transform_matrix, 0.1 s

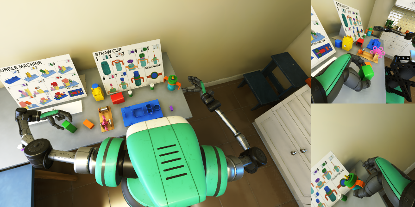R 594 -139 923, 32 92 -24, 94 -33 -1, 81, tips 15 -1 124, 21 95 125, 4 95 125, -13 95 122, -27 93 108. L 271 565 891, -42 -67 -61, -84 54 -2, 44, tips 16 -17 124, 24 -76 125, 7 -77 125, -10 -43 56, -22 -42 51. Base. Camera -17 16 1849, 44 3 -90, 8 -100 0
right matrix: 0.089 0.943 0.320 0.594 0.226 -0.332 0.916 -0.139 0.970 -0.010 -0.243 0.923; gripper: 0.081; thumb: 0.015 -0.001 0.124; index: 0.021 0.095 0.125; middle: 0.004 0.095 0.125; ring: -0.013 0.095 0.122; little: -0.027 0.093 0.108
left matrix: -0.344 -0.842 -0.416 0.271 -0.510 0.539 -0.670 0.565 0.788 -0.018 -0.615 0.891; gripper: 0.044; thumb: 0.016 -0.017 0.124; index: 0.024 -0.076 0.125; middle: 0.007 -0.077 0.125; ring: -0.010 -0.043 0.056; little: -0.022 -0.042 0.051
base: 0.000 0.000 0.000

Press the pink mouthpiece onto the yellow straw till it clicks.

right matrix: 0.090 0.943 0.320 0.594 0.226 -0.332 0.916 -0.139 0.970 -0.010 -0.243 0.923; gripper: 0.082; ring: -0.013 0.096 0.122; little: -0.028 0.096 0.107
left gripper: 0.062; thumb: 0.015 -0.008 0.124; index: 0.023 -0.085 0.125; middle: 0.007 -0.085 0.125; ring: -0.010 -0.041 0.061; little: -0.021 -0.040 0.055
